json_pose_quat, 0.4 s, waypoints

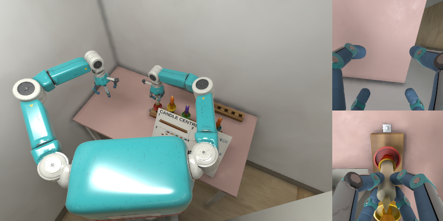R 537 -107 190, 0 1 -100, 26 -97 -1, 16, tips 0 -15 123, 13 0 123, 0 14 124, -16 0 124. L 504 170 334, 1 0 -100, -92 -39 -1, 78, tips 0 45 123, 45 0 123, 0 -45 123, -45 0 123. Base. Camera -198 -112 1177, 54 -4 -84, -7 -100 0
{"right": {"position": [0.537, -0.107, 0.190], "rotation": [0.005, -0.992, -0.129, 0.000], "gripper": 0.016, "thumb": [0.000, -0.015, 0.123], "index": [0.013, 0.000, 0.123], "middle": [0.000, 0.014, 0.124], "ring": [-0.016, 0.000, 0.124]}, "left": {"position": [0.504, 0.170, 0.334], "rotation": [0.001, -0.833, 0.553, -0.005], "gripper": 0.078, "thumb": [0.000, 0.045, 0.123], "index": [0.045, 0.000, 0.123], "middle": [0.000, -0.045, 0.123], "ring": [-0.045, 0.000, 0.123]}, "base": [0.000, 0.000, 0.000]}

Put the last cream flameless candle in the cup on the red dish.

{"right": {"position": [0.538, -0.107, 0.173], "gripper": 0.001, "thumb": [0.000, -0.001, 0.116], "index": [-0.004, 0.002, 0.114], "middle": [0.002, -0.007, 0.112], "ring": [0.004, 0.002, 0.113]}, "left": {"thumb": [0.000, 0.046, 0.123], "middle": [0.000, -0.046, 0.123]}, "base": [0.000, 0.000, 0.001]}
